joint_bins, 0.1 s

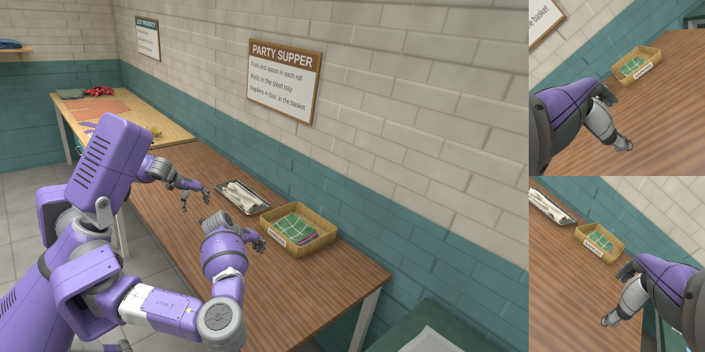R joints 133 63 -85 129 65 -77 63, 500 -180 203, 10 1 -99, 99 11 11, 80, tips 15 -1 125, 21 94 126, 4 94 125, -12 95 122. L joints 115 59 -64 130 62 -87 61, 498 170 204, 10 -2 -99, -99 9 -11, 80, tips 15 1 124, 21 -94 125, 4 -94 125, -12 -95 121. Torso joints 341. Base. Camera -1 -843 937, 57 68 -46, 79 -61 7

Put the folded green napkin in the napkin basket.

129 129 128 130 128 127 129 210 128 128 128 128 128 128 128 128 128 128 128 128 128 129 128 130 128 127 129 213 128 128 128 128 128 128 128 128 128 128 128 128 128 129 128 128
